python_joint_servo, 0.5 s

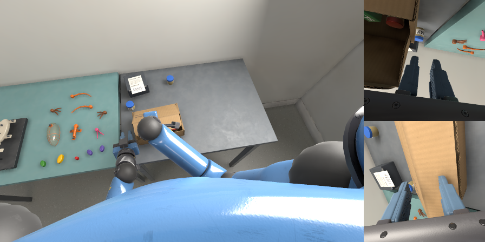R joints -47 3 111 -23 -91 -49, 446 48 197, 53 0 -85, -85 -1 -53, 46. L joints -18 -30 113 -42 -31 49, 430 182 138, 87 8 -48, -9 100 1, 22. Torso joints 787. Base. Camera 90 -11 892, 43 -8 -90, -18 -98 0
right.servo_j([-0.814, 0.055, 1.933, -0.393, -1.583, -0.855])
right.gripper.move(0.046)
left.servo_j([-0.320, -0.519, 1.976, -0.739, -0.548, 0.862])
left.gripper.move(0.022)
torso.move(0.787)
base.move(0.000, 0.000, 0.000)

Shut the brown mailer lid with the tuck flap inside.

right.servo_j([-0.814, 0.051, 1.929, -0.398, -1.571, -0.848])
left.servo_j([-0.041, -0.377, 2.069, 0.043, -0.865, -0.070])
left.gripper.move(0.000)
